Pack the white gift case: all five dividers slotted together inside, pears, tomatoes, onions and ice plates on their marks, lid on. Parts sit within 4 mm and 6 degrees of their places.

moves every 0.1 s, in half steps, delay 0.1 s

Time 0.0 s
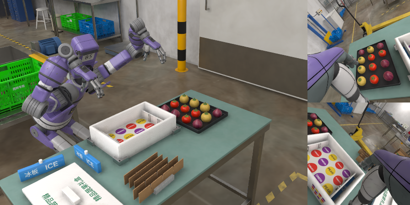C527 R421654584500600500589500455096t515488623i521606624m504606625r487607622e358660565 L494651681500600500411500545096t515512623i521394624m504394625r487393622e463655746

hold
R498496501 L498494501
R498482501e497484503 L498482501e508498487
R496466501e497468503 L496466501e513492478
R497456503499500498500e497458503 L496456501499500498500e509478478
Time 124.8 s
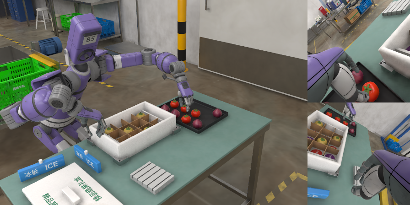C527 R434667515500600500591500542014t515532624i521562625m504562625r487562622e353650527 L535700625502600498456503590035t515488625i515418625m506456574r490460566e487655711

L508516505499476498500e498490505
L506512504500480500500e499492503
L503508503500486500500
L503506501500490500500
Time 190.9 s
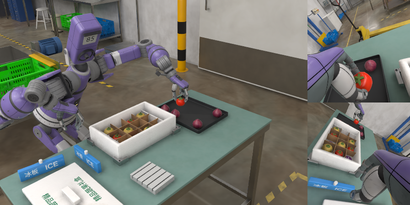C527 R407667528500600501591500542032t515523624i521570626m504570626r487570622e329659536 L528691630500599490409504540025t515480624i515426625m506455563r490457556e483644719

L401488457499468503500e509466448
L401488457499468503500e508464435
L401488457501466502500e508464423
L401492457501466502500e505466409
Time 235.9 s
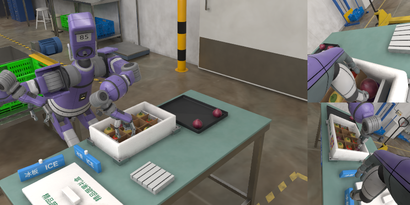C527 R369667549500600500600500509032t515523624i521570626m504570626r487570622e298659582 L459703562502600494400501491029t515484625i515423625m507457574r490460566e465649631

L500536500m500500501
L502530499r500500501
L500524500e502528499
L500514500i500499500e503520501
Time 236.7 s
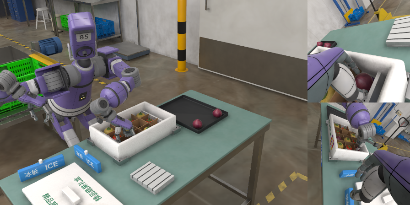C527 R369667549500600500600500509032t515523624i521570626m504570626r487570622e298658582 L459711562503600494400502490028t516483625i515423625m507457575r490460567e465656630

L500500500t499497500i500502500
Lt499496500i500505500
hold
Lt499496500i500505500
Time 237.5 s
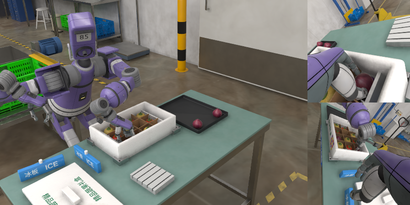C527 R369667549500600500600500509032t515523624i521570626m504570626r487570622e298658582 L459711562503600494400502490021t515478624i515427626m507457575r490460567e465656630

Li501508499
Lt501493499i501508499m500500497r500500497
Lm500500497r500500497
L499500498t500492499m500500497r500500497
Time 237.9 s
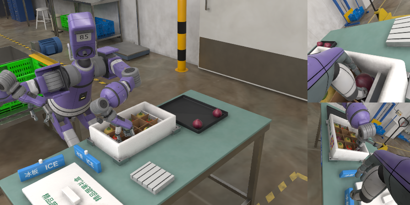C527 R369667549500600500600500509032t515523624i521570626m504570626r487570622e298658582 L459711562503600494400502490019t515477624i515430625m507456571r490460563e465656630

Lm500500497r500500497
L499502496m500500497r500499498
hold
L497502499
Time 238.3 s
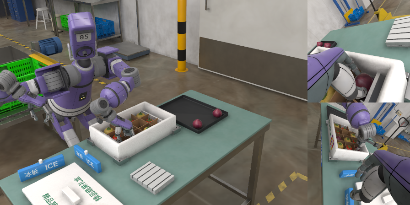C527 R369667549500600500600500509032t515523624i521570626m504570626r487570622e298658582 L459711562503600494400502490019t515476624i515430626m507456567r490460560e464656630

Lt502493498m500499499r500499499
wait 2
L500500500t501495499i500506499
Lt500499500i500502500
L500498500t499501500i500499500
Lt500502500
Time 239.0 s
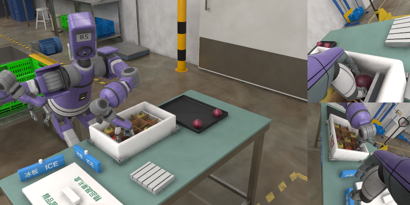C527 R369667549500600500600500509032t515523624i521570626m504570626r487570622e298658582 L459711562503600494400502491019t515476624i515429626m507455566r490458558e464656630

L500494500t500502500i501498500
L500488500t500503500i500497500
L500474500t500506500i500494500m500501502r500501502
L500460500m500501505r500501504
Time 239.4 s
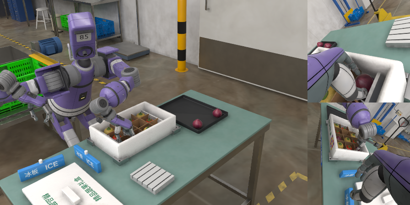C527 R369667549500600501600500509032t515523624i521570626m504570626r487570622e298658582 L459709562503600494400502491023t515478624i515427626m507455566r490458558e464655630

L503438501i500498499m500500506r500501505
L510422505500502500500m500500505r500501505
L537426519500514500500m500500503e541452530
L566446536500524500500m500500502r500500502e572448557
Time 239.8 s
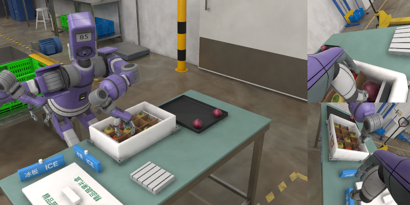C527 R369667549500600501600500509032t515523624i521570626m504570626r487570622e298658582 L460697562503600494400502491029t515483624i515423625m507456572r490460564e465649631

L587472547502532499500e590458578
L596492553503534501500e592474590
L596502554503536501500
L596504553502536499500
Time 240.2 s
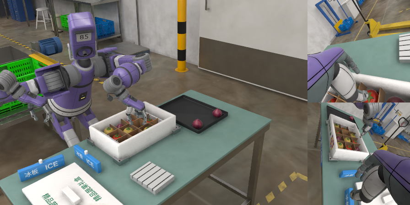C527 R369667549500600501600500509032t515523624i521570626m504570626r487570622e298658582 L477689571502600494401503513029t515484624i515423625m507456574r490460566e482640646

L595502551500536500500
L596502553500536500500
L596502553502534499500
L596504553502534499500
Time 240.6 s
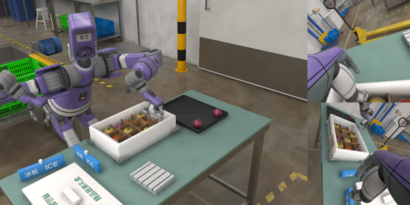C527 R369667549500600501600499509032t515523624i521570626m504570626r487570622e298659582 L495690581501600494407503536029t515484624i515423625m507456574r490460566e498643668

L597504552502536499500
L598504554500536500500
L596502553500536500500e516514579
L598504554502536499500e508510569
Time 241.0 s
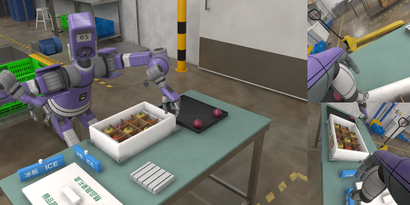C527 R369667549500600501600500509032t515523624i521570626m504570626r487570622e298659582 L518691594499600495422503562029t515484624i515423625m507456574r490460566e504648688

L597502552502536499500
L596504553502536499500
L593508551500536500500
L583518547500532500500
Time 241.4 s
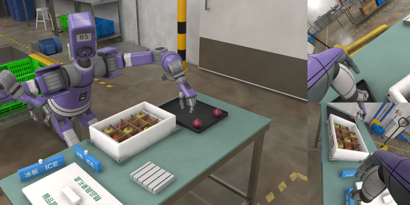C527 R369667549500600501600500509032t515523624i521570626m504570626r487570622e298659582 L539691606498600496441502581029t515484624i515423625m507456574r490460566e505651699

L555538529501522497500
L526554514501510497500
L508554504
L501538502e501508502
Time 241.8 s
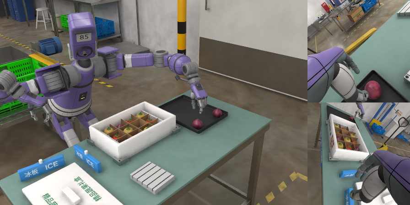C527 R369667549500600500600500509032t515523624i521570626m504570626r487570622e298659582 L551699613498600497455502589029t515484624i515423625m507456574r490460566e506656700

L500520500
hold
hold
hold
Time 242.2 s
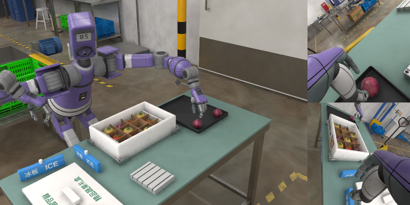C527 R369667549500600500600500509032t515523624i521570626m504570626r487570622e298658582 L552704613498600497455502589029t515484624i515423625m507456574r490460566e506658701

L499516496500502500500t500504500i500497500
L499534492t500505500i500496500
L500546494
L501546496
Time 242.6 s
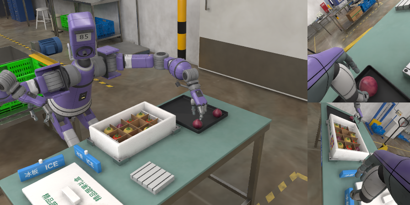C527 R369667549500600500600500509032t515523624i521570626m504570626r487570622e298658582 L551708612498600497456502590034t515487624i515420625m507456574r490460566e506659700

L499538498
L500526500
L500514500
hold
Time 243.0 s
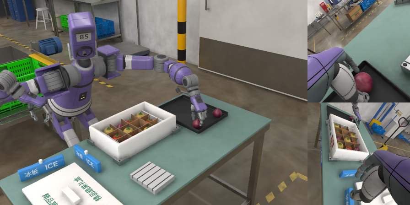C527 R369667549500600500600500509032t515523624i521570626m504570626r487570622e298658582 L552716611498600497456502590036t515488624i515419625m507456574r490460566e506663699

hold
Lt500496500i500503500
Lt500494500i500505500
Lt500494500i500505500
Lt500496500i500504500
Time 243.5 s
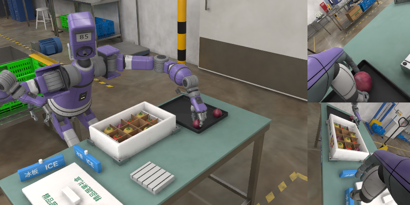C527 R369667549500600500600500509032t515523624i521570626m504570626r487570622e298658582 L552716611498600497456502590032t515485624i515422625m507456574r490460566e506663699

Lt500496500i500504500
Lt501500500i500500501
Lt500496500i500504500m500500499r500500499
Lt501491499i501509499m500500497r500500497
Lt500490498i501510498
Lt500488498i501512498m500500497r500500497
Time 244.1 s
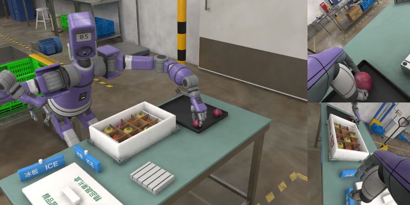C527 R369667549500600500600500509032t515523624i521570626m504570626r487570622e298658582 L552716611498600497456502590026t515482624i515425625m507456572r490460564e506663699

Lm500500497r500500497
Lm500500497
L500500500t501488498m500500497r500500497
L500494500
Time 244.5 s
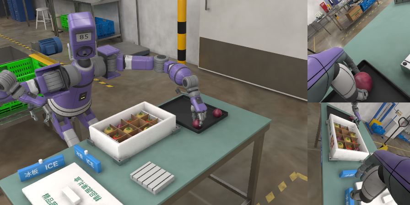C527 R369667549500600501600500509032t515523624i521570626m504570626r487570622e298658582 L552716611498600497456502590025t515481624i515426625m507456568r490460561e506663699

L500486500m500500497r500499497
L500474500
L497460499m500500497r500499498
L493442498500502500500
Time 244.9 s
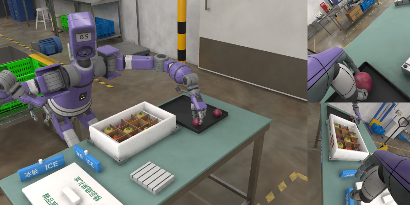C527 R369667549500600501600500509032t515523624i521570626m504570626r487570622e298658582 L551712611498600497456502590025t515481624i515426625m507456565r490459557e506662699

L486424497e500464506
L469416496500506500500m500499499r500498499e498460513
L451416494500508500500e498464513
L430430489500512500500
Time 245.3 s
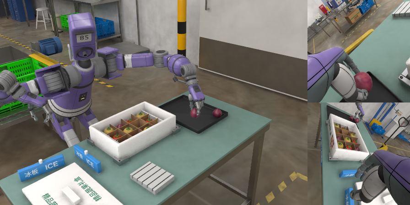C527 R369667549500600501600500509032t515523624i521570626m504570626r487570622e298659582 L546696611498600496458502591026t515481624i515426625m507455563r490457556e506656701

L415454488502514499500
L403474486500516500500
L399490486501516502500
L399504486501516502500e499494504
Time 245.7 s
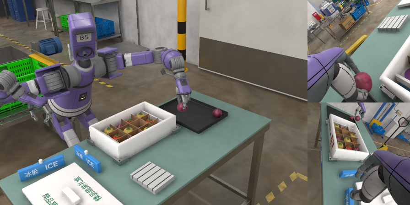C527 R369667549500600501600500509032t515523624i521570626m504570626r487570622e298659582 L527687608499600497468503595026t515481624i515426625m507455563r490456555e505651704

L398512484501516502500e499494498
L401514485501516502500e501498496
L399516486501518502500
L399514486501516502500
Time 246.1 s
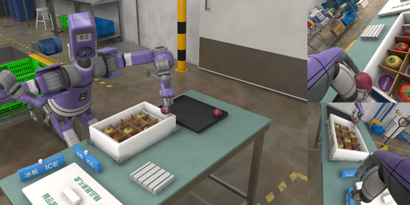C527 R369667549500600501600500509032t515523624i521570626m504570626r487570622e298659582 L506690605498600498480502598026t515481624i515426625m507455563r490456555e505650704

L401514485500516500500
L399514486498516501500
L406512487499516503500e499498468
L424512489501514502500e499496467
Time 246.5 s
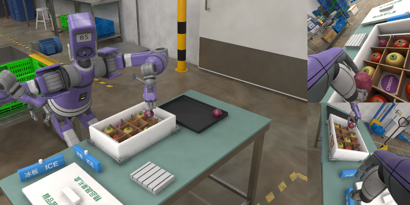C527 R369667549500600501600500509032t515523624i521570626m504570626r487570622e298659582 L484693601497600498492502600026t515481624i515426625m507455563r490456555e505651699

L437516491500510500500e498500471
L462522495500506500500e500508481
L482522496e499506492
Re498500501 L496518499
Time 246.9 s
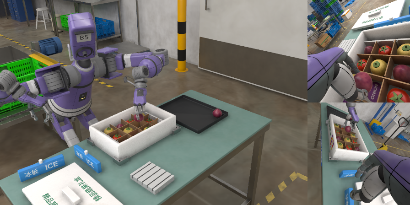C527 R369667549500600501600500509032t515523624i521570626m504570626r487570622e298659582 L473697600497600498498502600026t515481624i515426625m507455563r490456555e505651694

L500504500
L501504502501500502500
hold
hold
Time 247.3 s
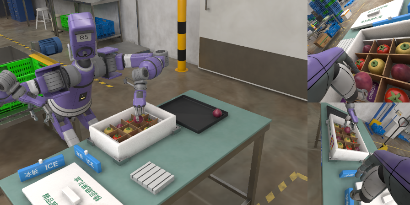C527 R369667549500600500600500509032t515523624i521570626m504570626r487570622e298659582 L472698600497600498498502600026t515481624i515426625m507455563r490456555e505653693

L502514499e500500500
L504528499499500498500e501504502
L504538499
L502544499
